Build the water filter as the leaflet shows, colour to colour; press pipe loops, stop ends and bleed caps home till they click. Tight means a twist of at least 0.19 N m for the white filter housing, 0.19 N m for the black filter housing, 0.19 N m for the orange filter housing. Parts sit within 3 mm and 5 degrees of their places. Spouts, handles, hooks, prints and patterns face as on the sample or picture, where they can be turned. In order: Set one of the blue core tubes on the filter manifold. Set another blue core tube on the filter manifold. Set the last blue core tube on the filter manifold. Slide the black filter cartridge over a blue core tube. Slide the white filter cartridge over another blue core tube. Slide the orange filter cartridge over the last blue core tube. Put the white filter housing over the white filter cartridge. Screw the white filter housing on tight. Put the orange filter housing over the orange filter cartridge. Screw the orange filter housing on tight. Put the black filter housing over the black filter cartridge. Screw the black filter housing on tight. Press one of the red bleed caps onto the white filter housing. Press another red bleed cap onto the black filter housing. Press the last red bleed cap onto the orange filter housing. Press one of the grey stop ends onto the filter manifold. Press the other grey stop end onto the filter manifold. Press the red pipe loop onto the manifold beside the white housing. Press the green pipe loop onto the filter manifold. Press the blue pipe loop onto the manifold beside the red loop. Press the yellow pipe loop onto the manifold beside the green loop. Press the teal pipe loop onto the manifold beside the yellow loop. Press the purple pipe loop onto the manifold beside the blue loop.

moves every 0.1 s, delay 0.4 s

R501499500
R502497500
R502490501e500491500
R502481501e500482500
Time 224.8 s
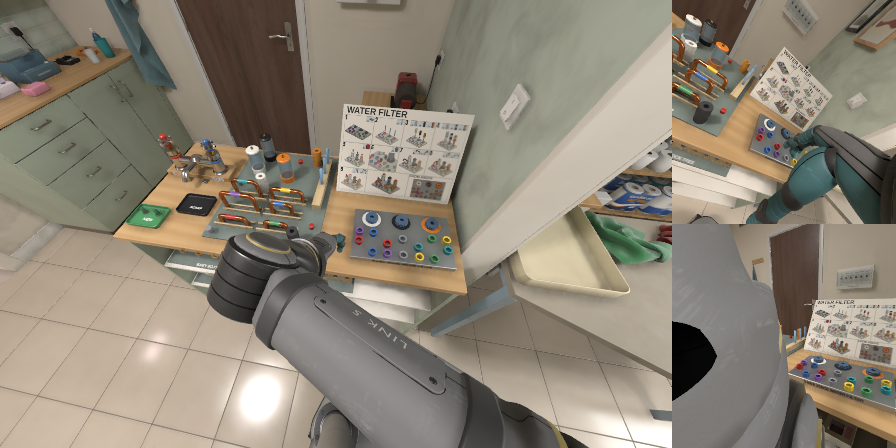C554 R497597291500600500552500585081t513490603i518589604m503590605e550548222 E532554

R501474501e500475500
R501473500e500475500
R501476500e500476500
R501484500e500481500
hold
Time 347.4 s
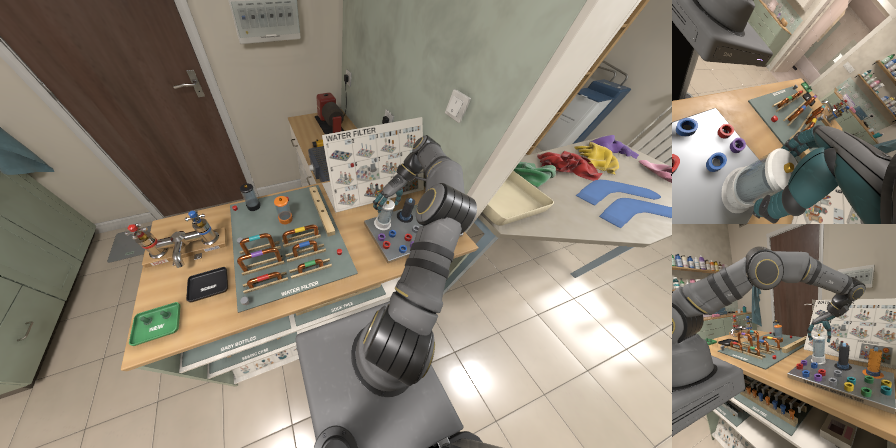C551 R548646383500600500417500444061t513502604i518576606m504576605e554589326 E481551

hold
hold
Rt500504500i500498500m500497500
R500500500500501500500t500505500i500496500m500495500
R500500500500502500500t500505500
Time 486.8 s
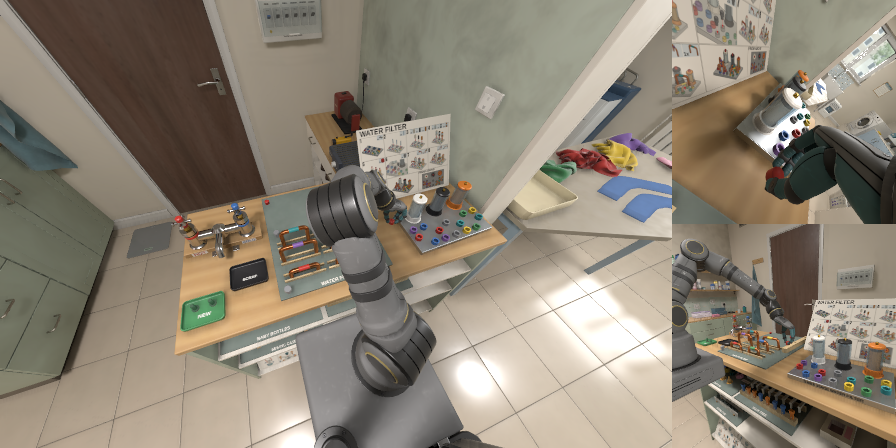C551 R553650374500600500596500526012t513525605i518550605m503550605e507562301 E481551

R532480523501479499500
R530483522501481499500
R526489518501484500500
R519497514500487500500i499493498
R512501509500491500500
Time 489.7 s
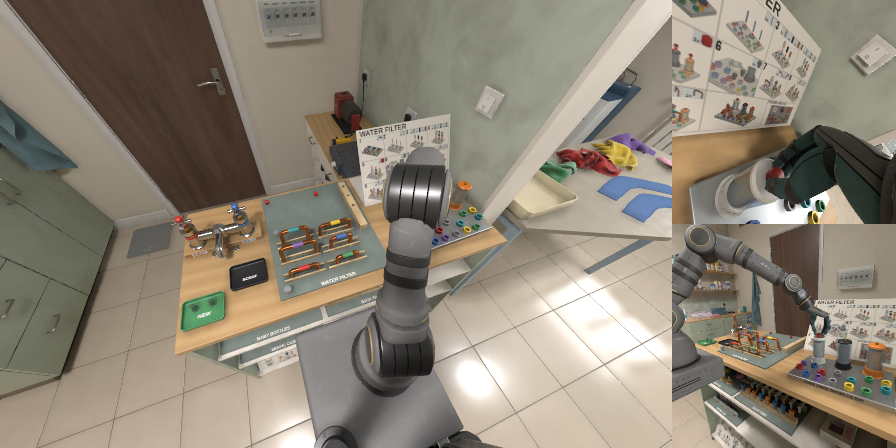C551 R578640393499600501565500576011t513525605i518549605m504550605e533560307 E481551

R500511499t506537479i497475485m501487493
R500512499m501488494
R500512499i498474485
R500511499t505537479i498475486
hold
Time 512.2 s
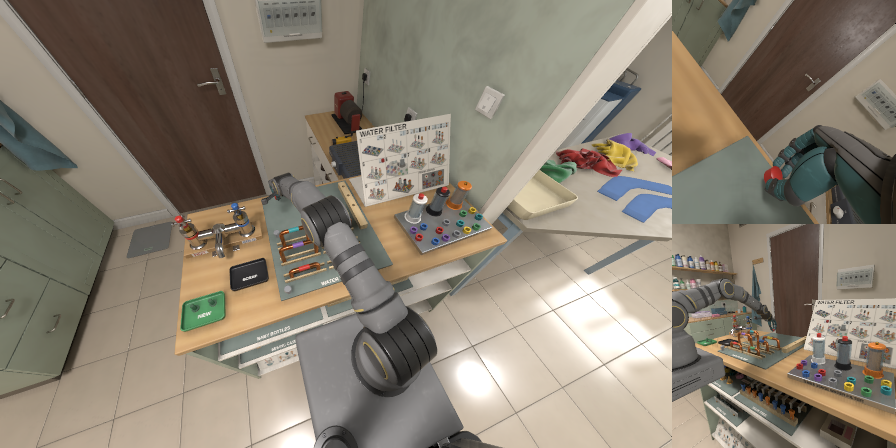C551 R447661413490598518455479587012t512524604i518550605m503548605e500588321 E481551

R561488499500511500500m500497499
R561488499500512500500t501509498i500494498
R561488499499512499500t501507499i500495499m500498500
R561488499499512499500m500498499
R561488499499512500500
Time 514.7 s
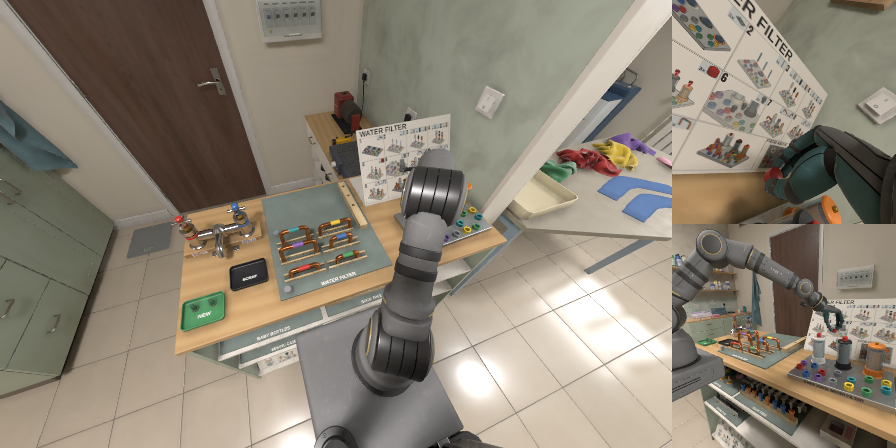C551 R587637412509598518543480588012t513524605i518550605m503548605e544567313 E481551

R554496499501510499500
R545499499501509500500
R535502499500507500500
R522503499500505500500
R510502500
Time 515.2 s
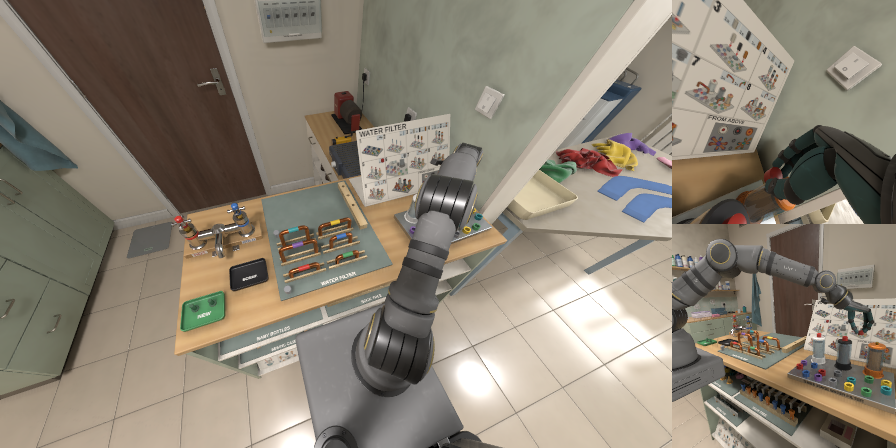C551 R612634412512598516557481580012t513524605i518550605m503548605e551574317 E481551

hold
Ri500495498m500499500
hold
hold
hold
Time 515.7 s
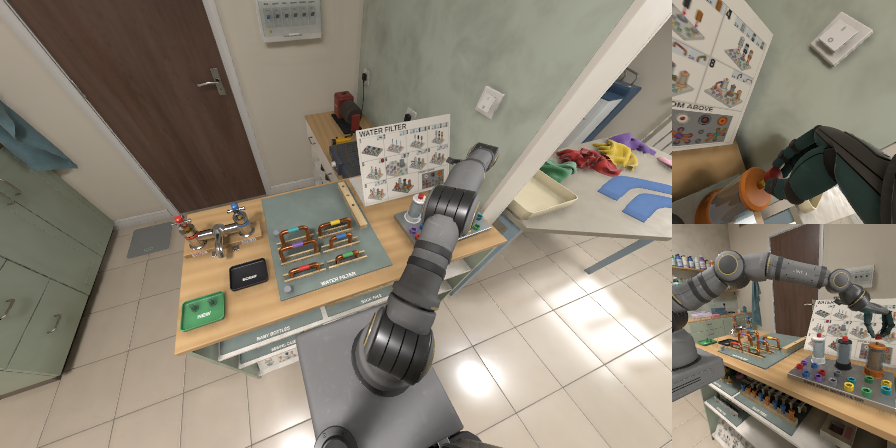C551 R624635411513598515564480575012t513524605i518550605m503548605e558583320 E481551

hold
R499500500
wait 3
R500501501498500502500
R500501501496500504500
R501502501495500505500
R500502500495500504500
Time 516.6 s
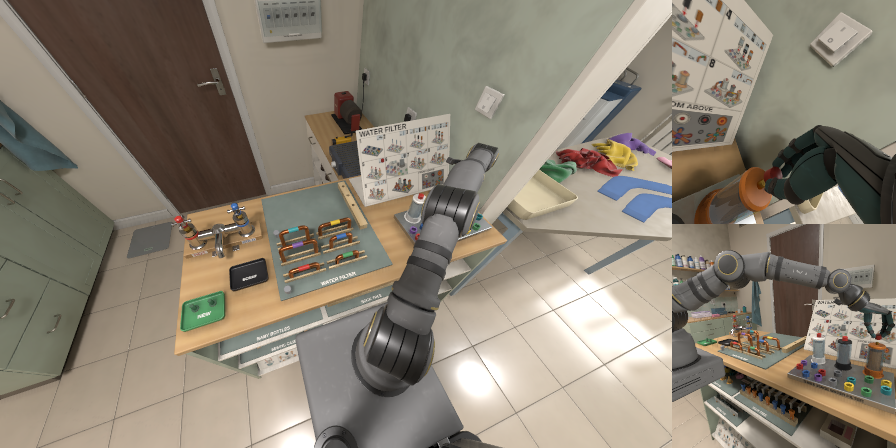C551 R624635411513598515564480575012t513524605i518550605m503549605e558582320 E481551

R500503500497500503500
R500505500
R500505500
R499506500
R499506500
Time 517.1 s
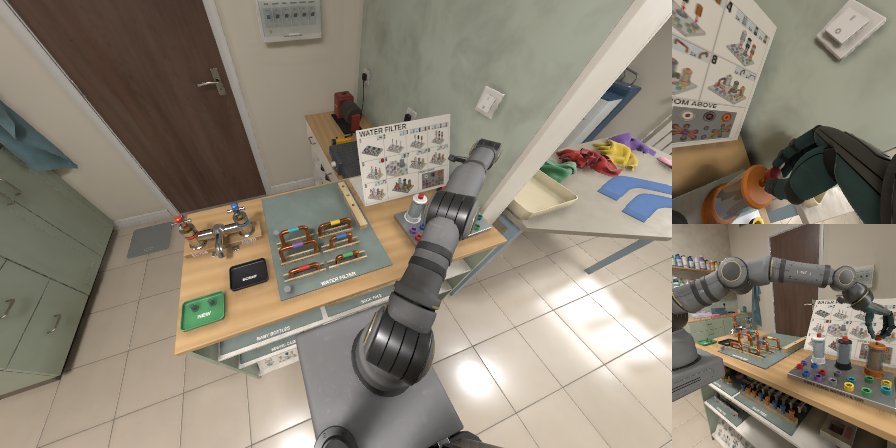C551 R624636411507599509565489576012t513524605i518550605m503549605e560588322 E481551

R499506501
hold
hold
hold
Rt501510497i499493497m500497499
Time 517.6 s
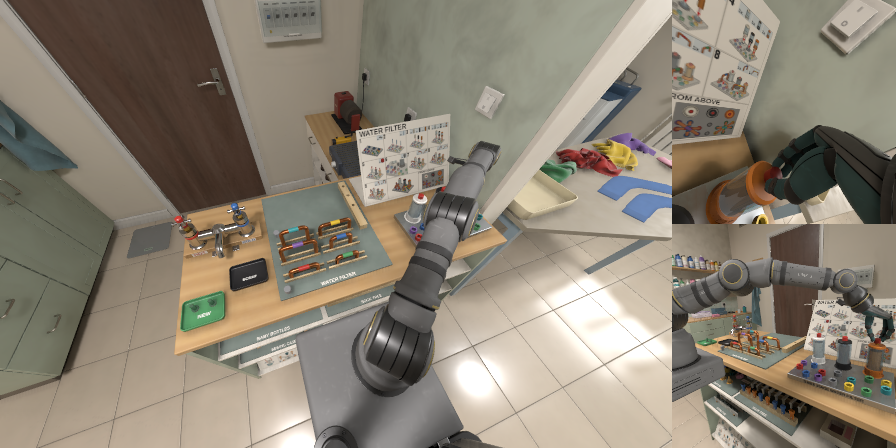C551 R624639411507599509565489576012t513524605i518550605m503549605e561589322 E481551

R500500500t502519494i499488495m500494498
R500501500t503527489i499483492m501492496
R499502499t503527488i499483492
R499504500t503528488i497482492m501491496
R499505500t506530486i492483491m500489495
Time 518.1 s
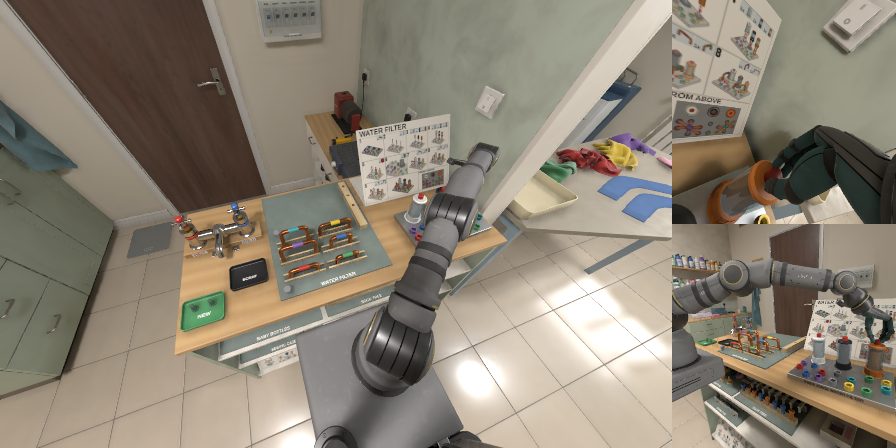C551 R624639411507599509565489576012t513524605i518549605m503548605e561589322 E481551

R499507500t510531484i493480489m500486493
R500509499t511534482i497475486m500484492
R500511499t512534482
R500512500
R498512500t513535481m496484491
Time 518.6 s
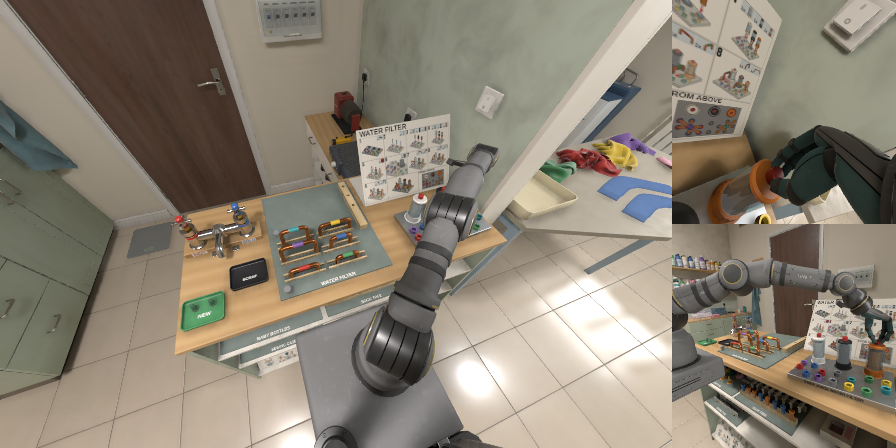C551 R624640411507599509564489576008t508528603i520548605m503549606e561588322 E481551

Rt510535481i497476488m495486493
hold
hold
hold
R501513500t512531483i497474486
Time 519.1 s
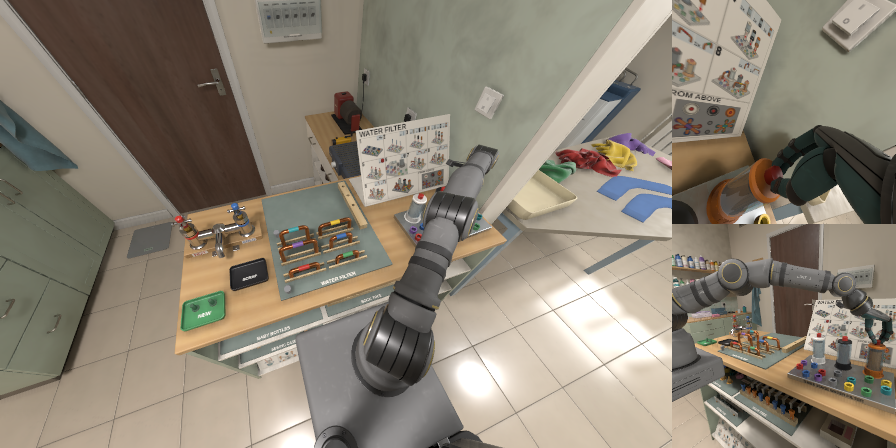C551 R624640411507599510564488576008t507528603i519549605m504548605e561588323 E481551

R500515500
hold
R500514500
hold
hold
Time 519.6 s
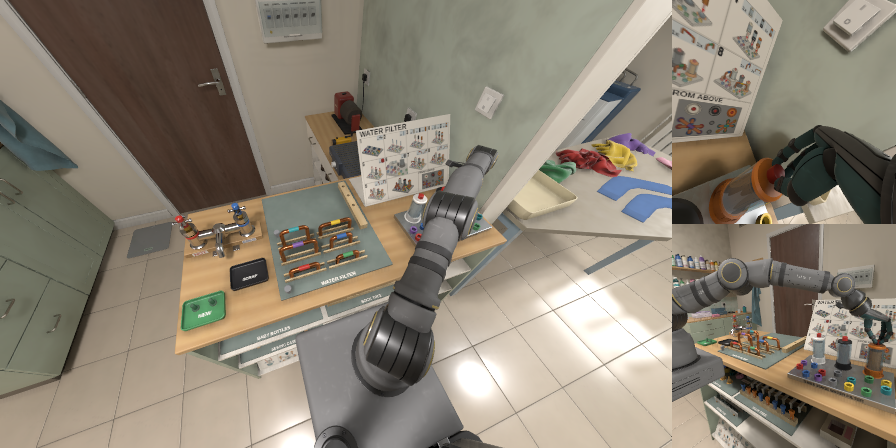C551 R624641411507599510564488575004t505531602i519550606m500546604e561588323 E481551

R500515499
R500517499
hold
hold
R500518499
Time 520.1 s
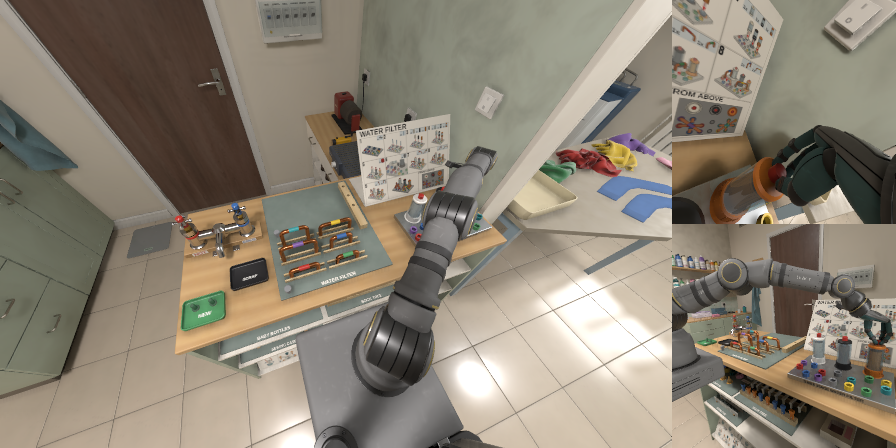C551 R624641411508599510564488576003t504532601i519550606m500546604e560588323 E481551

R500520499
hold
hold
R500510499t510522490i497480491m503492496
R500502499t504508498i499493498m501497499
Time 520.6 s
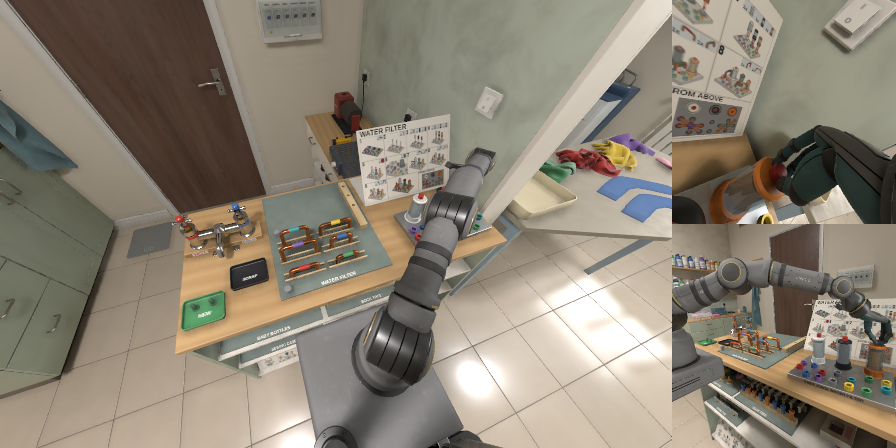C551 R624642412508599511564486575002t503533601i519550605m501545604e561588323 E481551

R500500499t500499500i500501500m500501500
R499500499t500498500
Rt500498500i499501500m499501500
Rt500498500i500501500m500502500
Rt502494501i500504500m499507500
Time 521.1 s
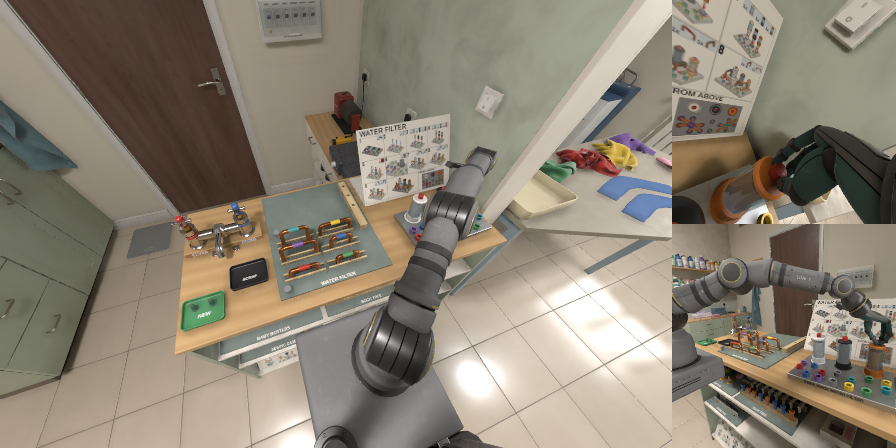C551 R624641411507599510564488576003t503533601i520551606m501546604e560587322 E481551

Rt506488503i499509499m500515500
R500500500t507489503i499510499m502516500
Rt509489503i498505499m502508500
Rt509490503m503502501
R499501500t509490502m502498501
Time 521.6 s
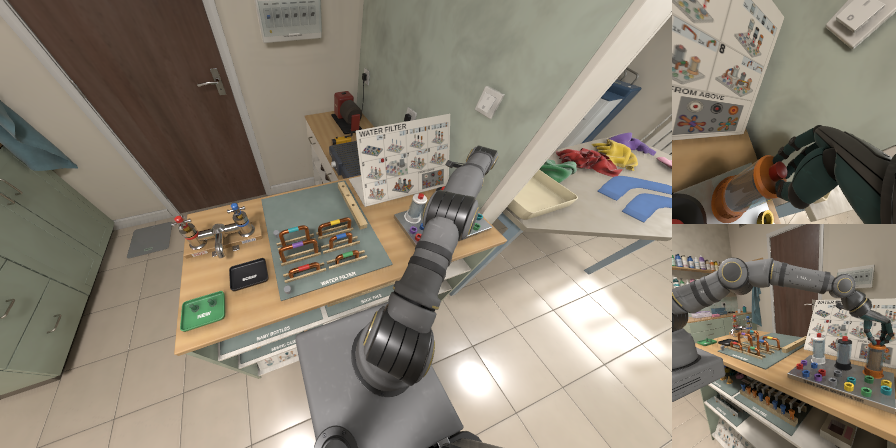C551 R624641410507599509565489576015t504527601i520557606m500554605e560587322 E481551

R500494501t505495501i500499500
R500486501499500501500t503498500
R504484505497500502500t498502500
R506490507497500503500t497503500
R505497506497500502500
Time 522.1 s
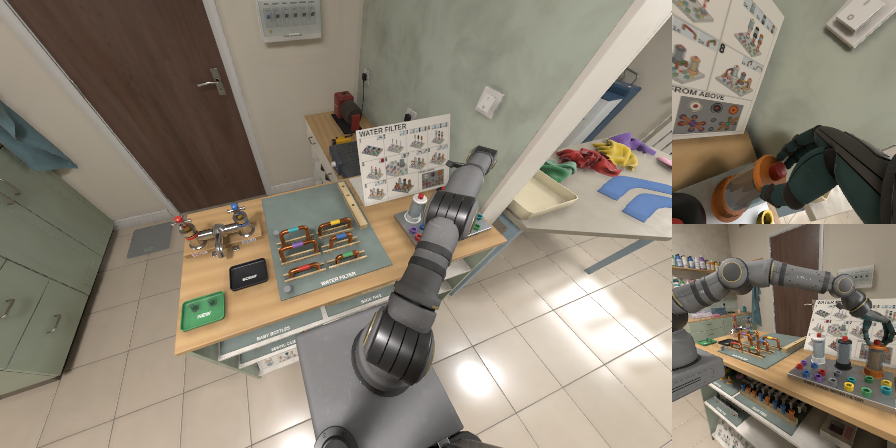C551 R624641410507599508565489576034t515515605i518562605m503562605e560587322 E481551

R502500502
hold
hold
hold
hold
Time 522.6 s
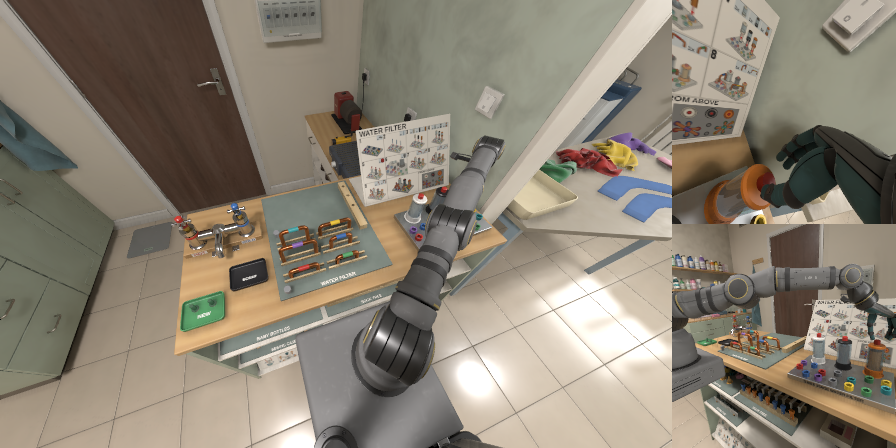C551 R625637412504600505565494576032t513517605i518561605m503561606e565599323 E481551

R498499500 B500498500
R495499499 B500496500
R493500498 B500494500
R491500497 B500491500
R488500496 B500489500
R487500495 B500487500
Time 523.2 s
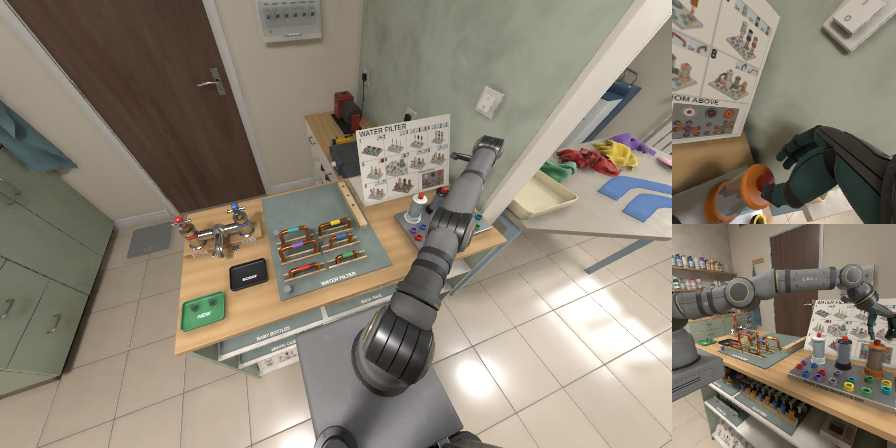C551 R625637412504600504565494576031t513517605i518561605m503561606e566600323 E481551

R485500495 B500486500
R484499494 B500485501
R484500494 B500484501
R483500494 B500484500
R484500495 B500484500
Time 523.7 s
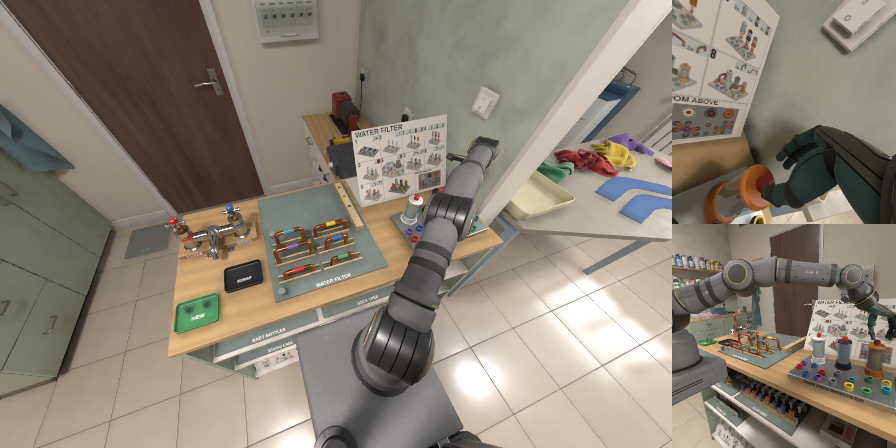C551 R620637410504600505565494576031t513517605i518561605m503561606e559586322 E481551

R484499495 B500485500
R485499495 B500486500
R486500495 B500488500
R489500496 B500490500
R491500497 B500492500
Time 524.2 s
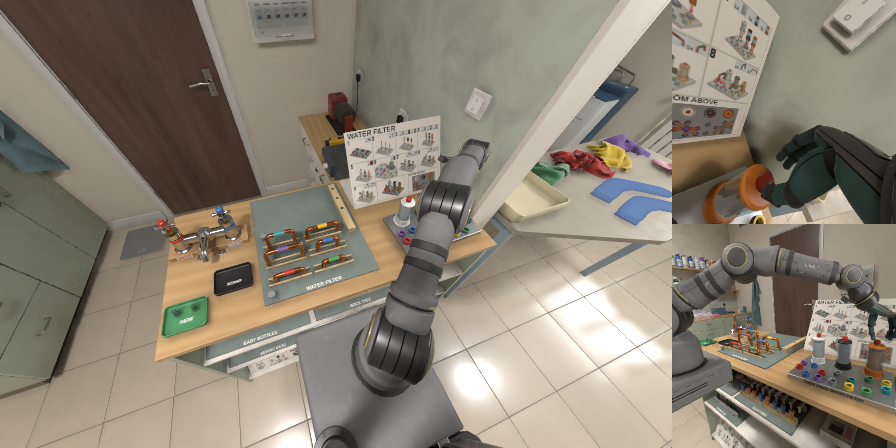C551 R614637408504600505565494576031t513517605i518561605m503561606e553579320 E481551

R494499498 B500494500
R496499499
hold
hold
R503498504499500501500
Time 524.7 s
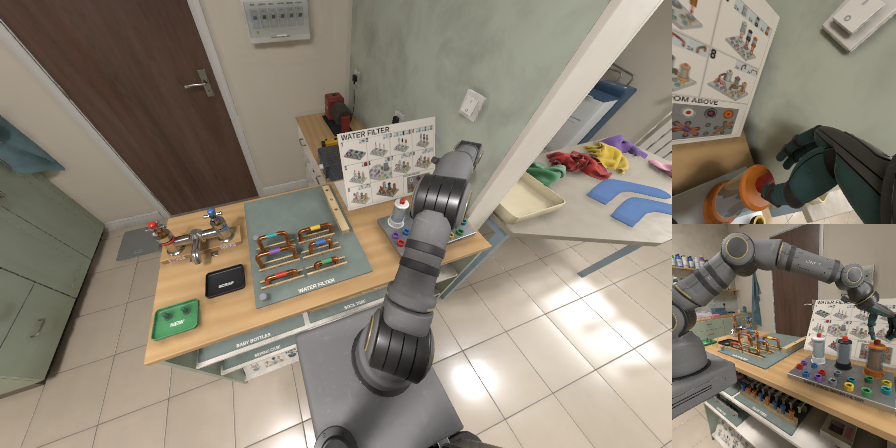C551 R608637406504600505565494576031t513517605i518561605m503561606e549574318 E481551

R506498508497500502500
R508499510496500503500
R506501508497500503500
R504502505
R502504502
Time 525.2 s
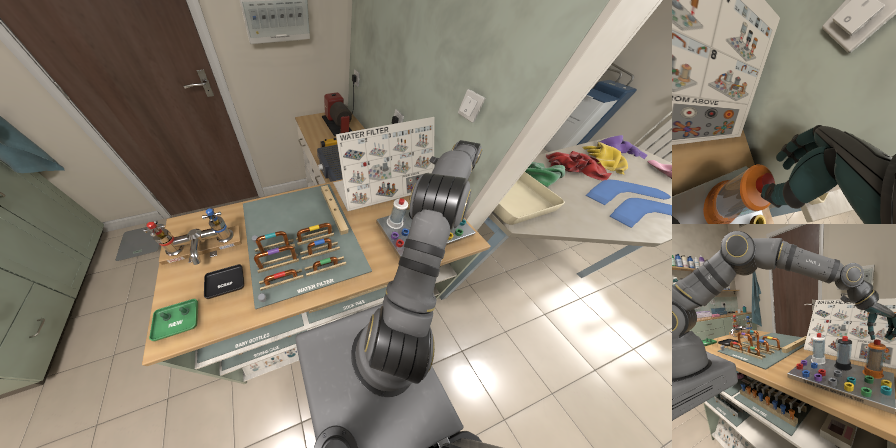C551 R607637406503600504565495576031t513517605i518561605m503561606e549574318 E481551

R500505501
R500507500
R500510500499500500500t500500499
R500512501
R500513501
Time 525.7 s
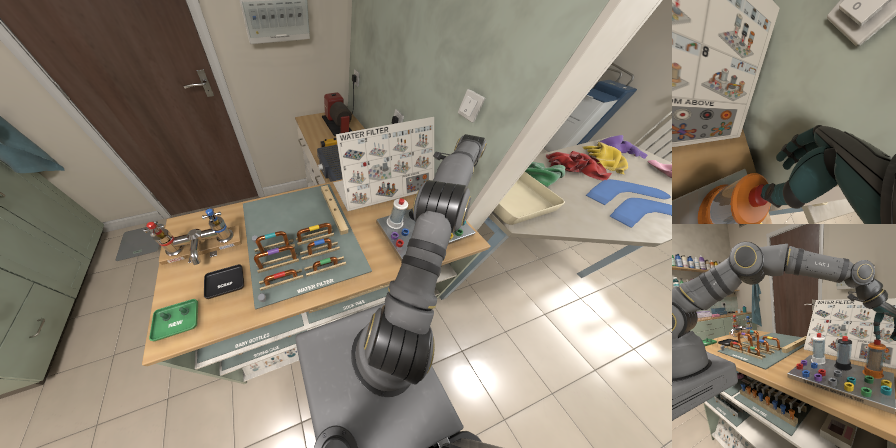C551 R610637409500600500565500576031t513517605i518561605m503561606e553580321 E481551

R500514501t499500500
hold
hold
Rt499500502
hold
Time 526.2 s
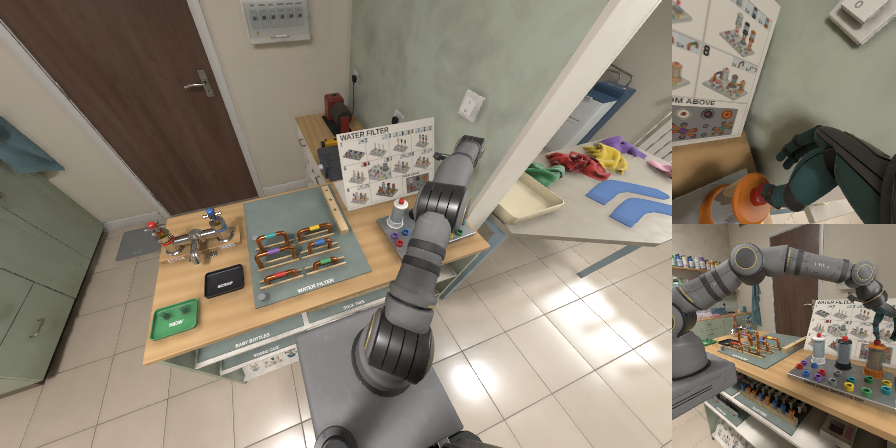C551 R610638409500600500565500576031t513517603i518561605m503561606e554581322 E481551

hold
R500501501t499497501i500502500m500502499
R496490500500498499500t499496501m500502500
R478485497501493499500t499495501
R456484491501487499500t500497500
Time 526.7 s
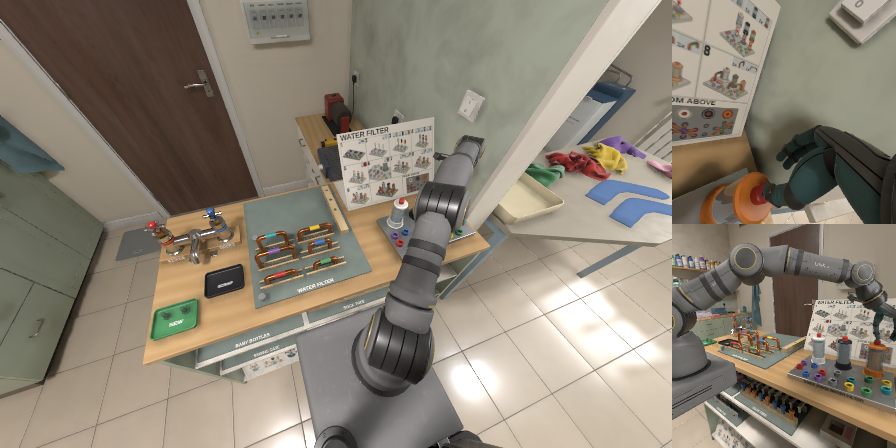C551 R610637409499600500565500576030t513519604i518561605m503561606e554581323 E481551

R441491486500484500500t501500499
R438496485500482500500
R438500485500482500500
R438501485500482500500
R437502485499483500500
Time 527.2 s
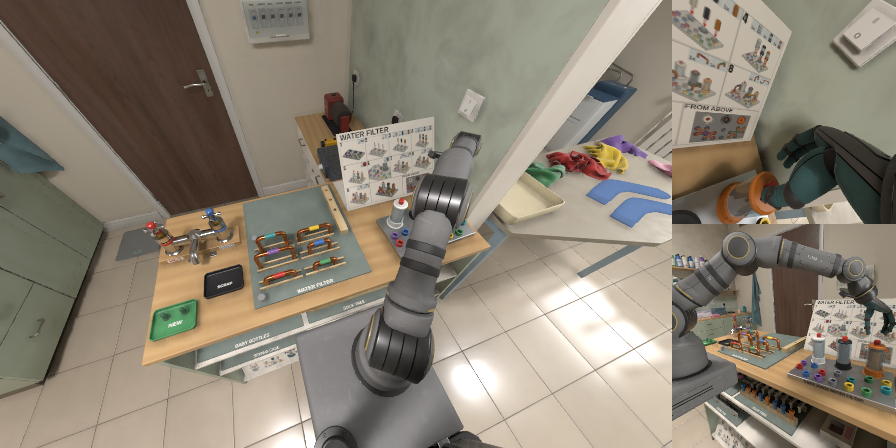C551 R600633407500600500557500582036t512515605i518563605m503563605e549574318 E481551

R438502485499483500500
R438503486499483501500
R438504486500482501500
R439504486500482501500
R439504485500482500500
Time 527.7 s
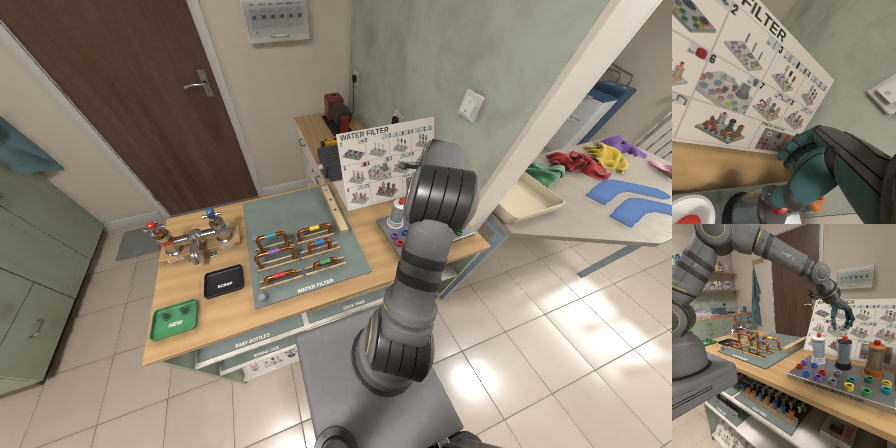C551 R571633399501600500532499595035t513516604i518563605m503563605e540560306 E481551

R439504486499483500500
R438505486499483500500
R438505486499482501500
R438506485500482501500
R439506486500482501500
